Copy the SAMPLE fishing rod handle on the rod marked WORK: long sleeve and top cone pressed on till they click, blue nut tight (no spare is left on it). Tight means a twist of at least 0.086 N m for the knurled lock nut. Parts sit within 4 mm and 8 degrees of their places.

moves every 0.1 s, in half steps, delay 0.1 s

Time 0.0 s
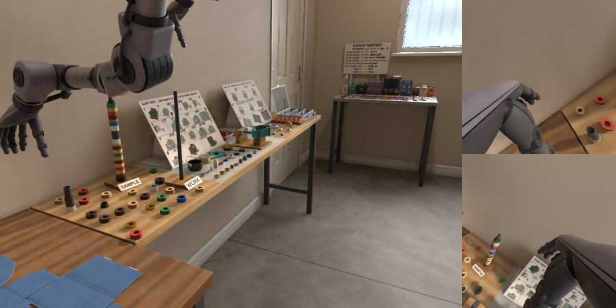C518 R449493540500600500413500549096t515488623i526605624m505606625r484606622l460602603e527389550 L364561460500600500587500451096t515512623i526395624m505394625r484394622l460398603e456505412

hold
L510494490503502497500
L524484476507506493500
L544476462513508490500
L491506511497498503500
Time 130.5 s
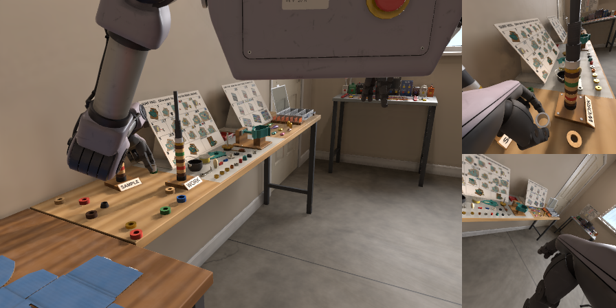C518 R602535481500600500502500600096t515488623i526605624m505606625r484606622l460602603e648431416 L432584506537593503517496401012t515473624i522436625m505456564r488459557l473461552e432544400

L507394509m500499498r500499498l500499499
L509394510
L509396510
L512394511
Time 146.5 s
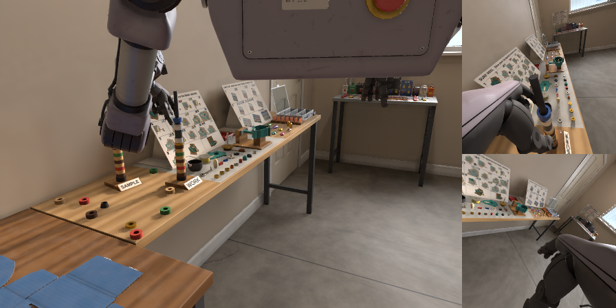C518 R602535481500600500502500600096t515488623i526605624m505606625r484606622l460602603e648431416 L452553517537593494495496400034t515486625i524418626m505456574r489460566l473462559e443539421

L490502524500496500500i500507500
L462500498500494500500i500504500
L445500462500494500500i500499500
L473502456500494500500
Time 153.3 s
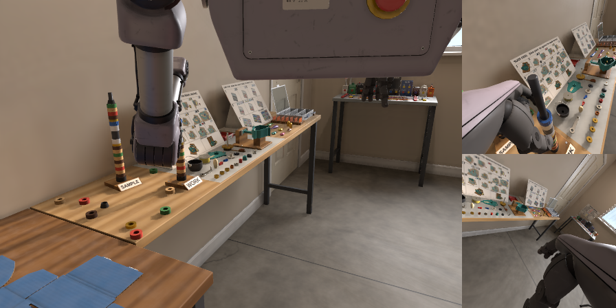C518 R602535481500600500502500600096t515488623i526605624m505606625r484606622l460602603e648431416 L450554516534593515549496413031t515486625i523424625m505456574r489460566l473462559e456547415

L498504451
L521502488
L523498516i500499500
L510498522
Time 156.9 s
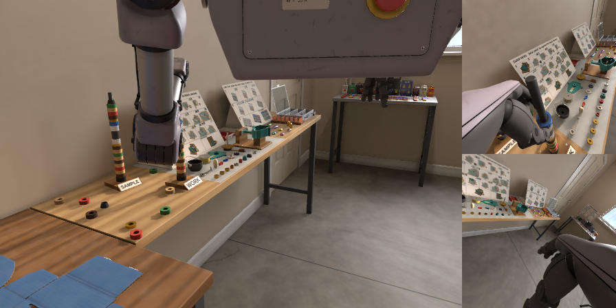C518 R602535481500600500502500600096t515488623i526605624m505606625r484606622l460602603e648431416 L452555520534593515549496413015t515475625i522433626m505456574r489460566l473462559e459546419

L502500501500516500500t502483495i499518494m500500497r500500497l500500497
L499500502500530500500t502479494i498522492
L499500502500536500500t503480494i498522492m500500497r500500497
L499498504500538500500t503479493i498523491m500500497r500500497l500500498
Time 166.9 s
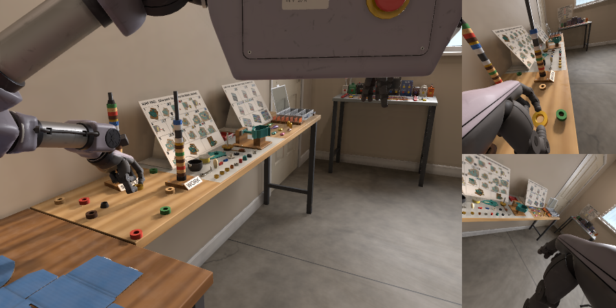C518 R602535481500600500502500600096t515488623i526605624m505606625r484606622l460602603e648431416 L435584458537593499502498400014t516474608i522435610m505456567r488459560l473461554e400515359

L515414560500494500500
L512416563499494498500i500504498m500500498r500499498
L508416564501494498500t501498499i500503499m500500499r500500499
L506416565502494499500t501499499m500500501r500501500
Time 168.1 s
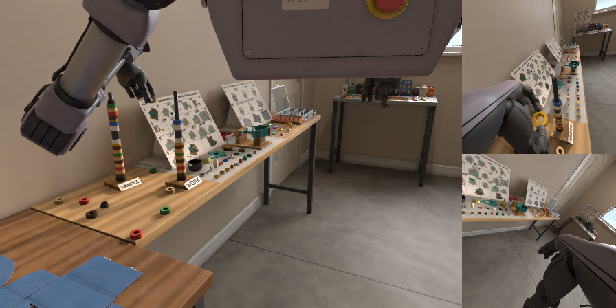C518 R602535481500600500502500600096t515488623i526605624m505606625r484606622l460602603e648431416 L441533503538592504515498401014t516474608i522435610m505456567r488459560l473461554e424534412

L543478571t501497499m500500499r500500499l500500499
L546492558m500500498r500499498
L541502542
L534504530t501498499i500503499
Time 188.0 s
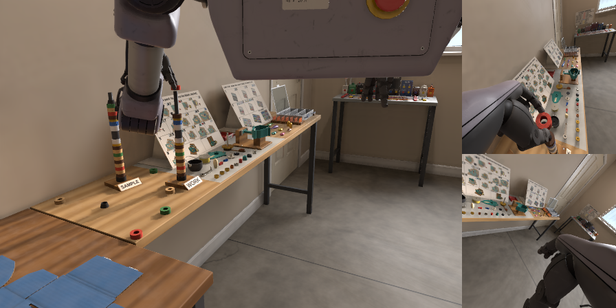C518 R602535481500600500502500600096t515488623i526605624m505606625r484606622l460602603e648431416 L453525521537593502516496401015t515475624i522433626m505456567r488458559l473461554e447532433

L498510499
L500516500
L500532500
L500552500
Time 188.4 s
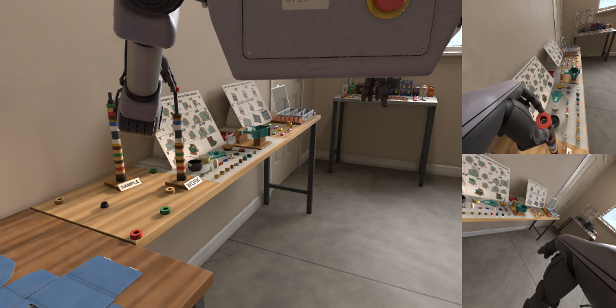C518 R602535481500600500502500600096t515488623i526605624m505606625r484606622l460602603e648431416 L452528521537593502516496401015t515475624i522433626m505456567r488458559l473461554e447534431

L500566500
L500572500
L500558500
L500538500
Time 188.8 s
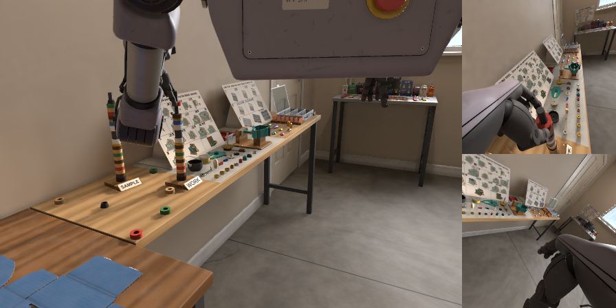C518 R602535481500600500502500600096t515488623i526605624m505606625r484606622l460602603e648431416 L452542520537593502516496401015t515475624i522433626m505456567r488458559l473461554e448539425

L500518500
hold
hold
Lt501497500i500503500
L496502499t500501500i500501500
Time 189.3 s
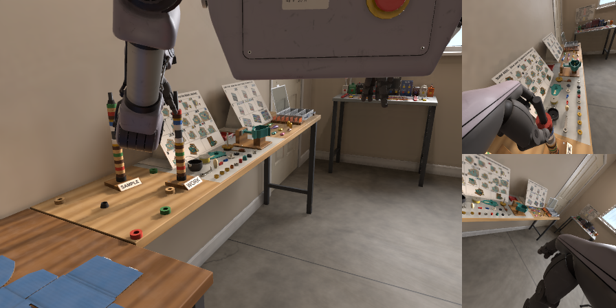C518 R602535481500600500502500600096t515488623i526605624m505606625r484606622l460602603e648431416 L452545520537593502516496401015t515475624i522433626m505456567r488458559l473461554e448539424

L487504499i500499500
L477512498
L462526492500498500500t500501500i500498500
L452542487500496500500t500504500i500496500m500500502r500501502l500501502
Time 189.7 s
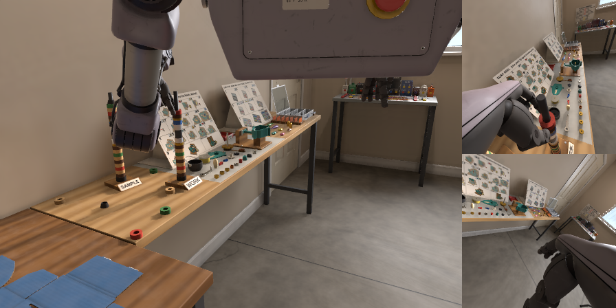C518 R602535481500600500502500600096t515488623i526605624m505606625r484606622l460602603e648431416 L449547520537593502516496401016t515476624i522433626m505456567r488458559l473461554e444539422

L449564475500492500500t500507500i501493500m500500504r500501504l500501503
L457582465500490500500t500510500i501490500m500500505r500501505l500501504
L477588457500490500500t500510500i501490500m500500504r500501504
L495592454500488500500t500506500m500500503r500500503l500500502
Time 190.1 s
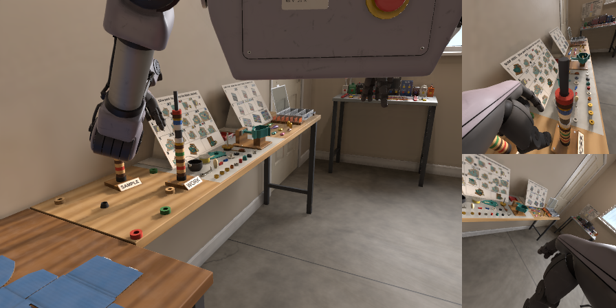C518 R602535481500600500502500600096t515488623i526605624m505606625r484606622l460602603e648431416 L439562514537593504522496403028t515484624i523424626m505457572r489460564l473462558e437543410

L511590451500488500500r500500502
L523588450500488500500l500500501
L527586455500490500500
L527582463500492500500
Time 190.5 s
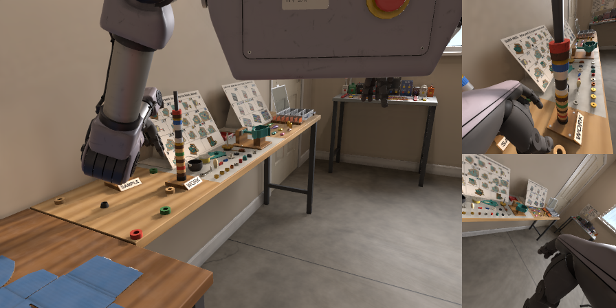C518 R602535481500600500502500600096t515488623i526605624m505606625r484606622l460602603e648431416 L442581504537593507530495405035t515488624i524419626m505457574r489460566l473462559e443550396

L520570476
L513560486500498500500
L506544492
L503534497
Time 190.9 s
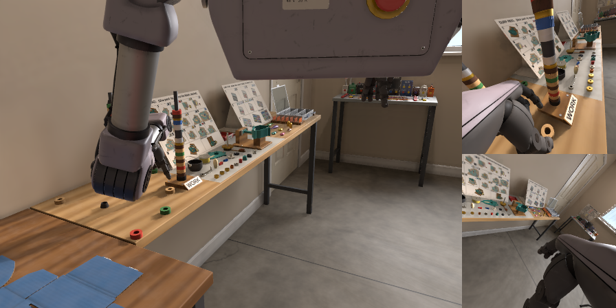C518 R602535481500600500502500600096t515488623i526605624m505606625r484606622l460602603e648431416 L445595499537593508533495406035t515488624i524419626m505457574r489460566l473462559e448553391

L502524499
L500516500
L498510501
L500508500
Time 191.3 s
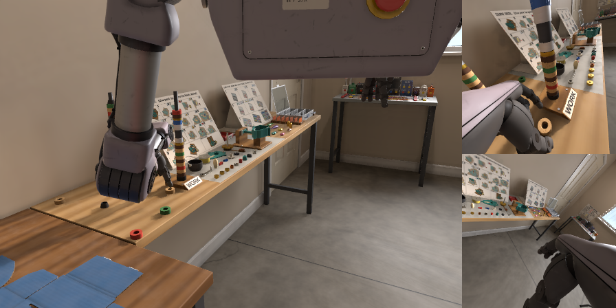C518 R602535481500600500502500600096t515488623i526605624m505606625r484606622l460602603e648431416 L446600499537593508533495406035t515488624i524419626m505457574r489460566l473462559e449553391

hold
hold
hold
L499510502t501496500i500504500
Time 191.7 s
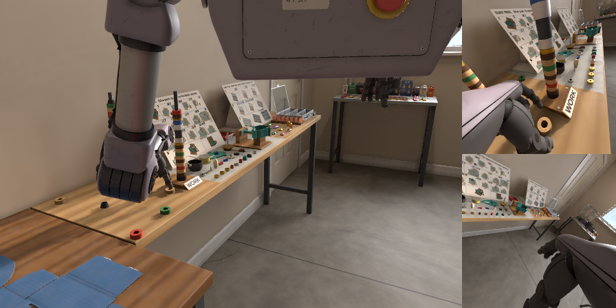C518 R602535481500600500502500600096t515488623i526605624m505606625r484606622l460602603e648431416 L446601499537593508533495406035t515488624i524419626m505457574r489460566l473462559e449553391

L497522503t500493500i499507500
L499528502t500490500i499510500
L499528504t500489500i499511500
L501524502t500491500i499506500
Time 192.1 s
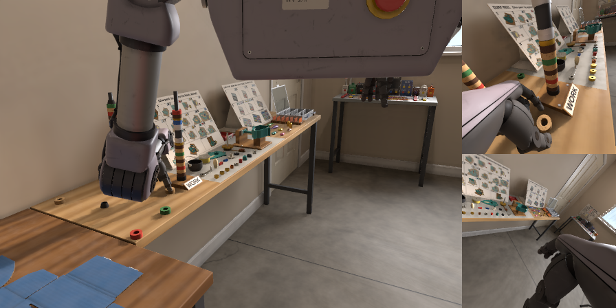C518 R602535481500600500502500600096t515488623i526605624m505606625r484606622l460602603e648431416 L445606500537593508533495406021t515479624i523429626m505457574r489460566l473462559e451554393

L500516500t500498500i499505500
Lt500497500
Lt500498499i499506498
Lt500493498i499509497m500500498r500500497l500500498
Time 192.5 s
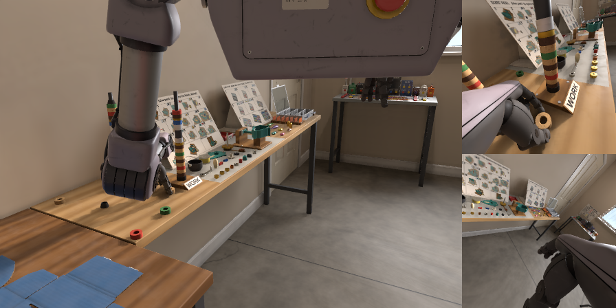C518 R602535481500600500502500600096t515488623i526605624m505606625r484606622l460602603e648431416 L445608500537593508533495406015t515475624i522433626m505457574r489460566l473462559e451554393

Lt501490498i499511497m500500497
Lt500493499i499507499m500500497r500500497l500500497
L500502500t500492498i499507498m500500497r500500497
L500498500t500491498i499509497m500500497r500500497l500500498
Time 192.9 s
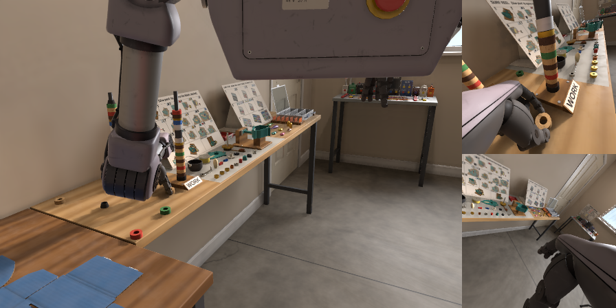C518 R602535481500600500502500600096t515488623i526605624m505606625r484606622l460602603e648431416 L445608500537593508533495406015t515475624i522434626m505456570r489460562l473462556e451554393

L500488500m500500497l500500498
L500470500i499509498m500500497r500500497l500500498
L500452500t502494499i499506499m500500497l500500498
L499432502t503495499i500505499r500499498l500499498
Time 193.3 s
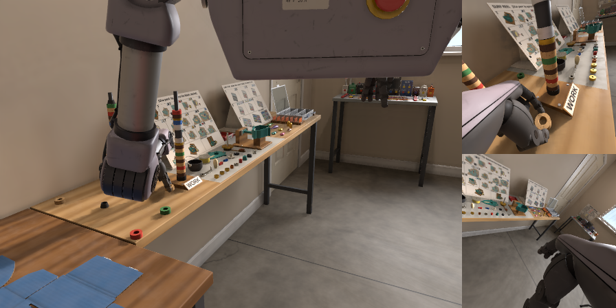C518 R602535481500600500502500600096t515488623i526605624m505606625r484606622l460602603e648431416 L445602500537593508533495406014t514475624i522435626m505456567r489460559l473462554e450553392

L499412504500504500500m500499499
L498398509500506500500r500499500
L498396509500508500500t501493499i500507498
L499394511500508500500t500492499i499508498r500499500l500499500
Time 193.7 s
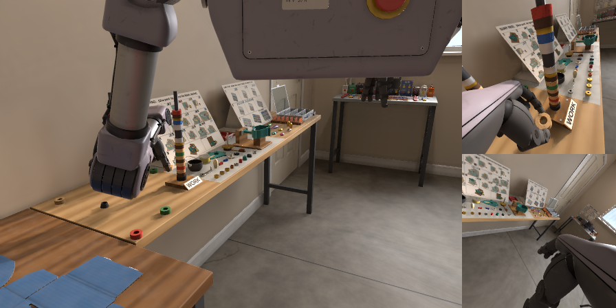C518 R602535481500600500502500600096t515488623i526605624m505606625r484606622l460602603e648431416 L445582501536593507530496405015t515475624i522434626m505456566r488459558l473461553e444551394

L499392511500508500500t500490498i499509497m500500499r500499499l500499499
L499392513499508498500t501489498i499510498m500500498r500499498
L499396513499508498500t502490498i499510497l500499499
L498396515500508500500t503491498m500500498l500499499
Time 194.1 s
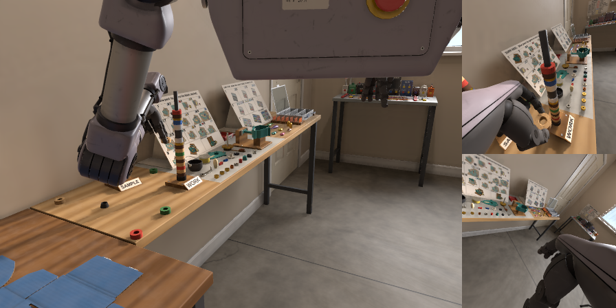C518 R602535481500600500502500600096t515488623i526605624m505606625r484606622l460602603e648431416 L445559503537593506525496403014t514474624i522435626m505455564r488457557l472460552e437546401

L499398517500508500500t503494499i500507498
L499396519499508498500t502496499i500504499m500500501r500500501l500501500
L498398521499508498500m500500503r500501502l500501502
L499408525500506500500r500501503
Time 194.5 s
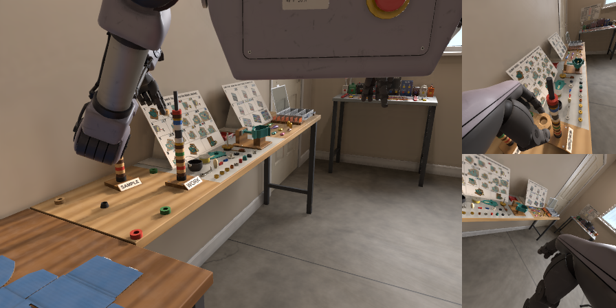C518 R602535481500600500502500600096t515488623i526605624m505606625r484606622l460602603e648431416 L445537507538593504519496402015t515476624i522435626m505456564r488458557l472460552e432538414

L502424529498504501500m500501503l500501502
L507444533498504501500
L515466539
L524486539t501494499
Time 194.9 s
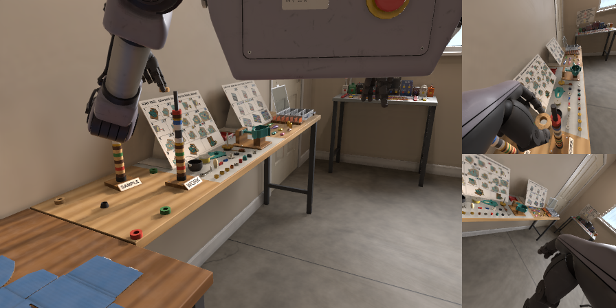C518 R602535481500600500502500600096t515488623i526605624m505606625r484606622l460602603e648431416 L446525514537593502517495401015t515476624i522435626m505457567r488458559l473461554e437532427

L533502534
L530508527
L521506517
L511504509
